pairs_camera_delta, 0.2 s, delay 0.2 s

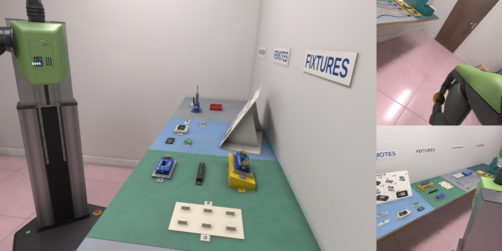R -673 140 606, -4 95 31, -12 30 -95, 10, tips 19 28 107, 18 63 108, 7 44 66, -10 41 59. Base. Camera 475, 4 -95 -31

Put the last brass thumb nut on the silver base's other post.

position x=+1 y=+1 z=-1 rotation rx=+0.1 ry=+0.0 rz=+0.0 grip=-4 thumb thumb_x=+0 thumb_y=+1 thumb_z=-1 index index_x=+1 index_y=-4 index_z=-2 middle middle_x=+0 middle_y=+0 middle_z=+0 ring ring_x=+0 ring_y=+0 ring_z=+0 | base forward=-66 left=+0 turn_left=-0.3
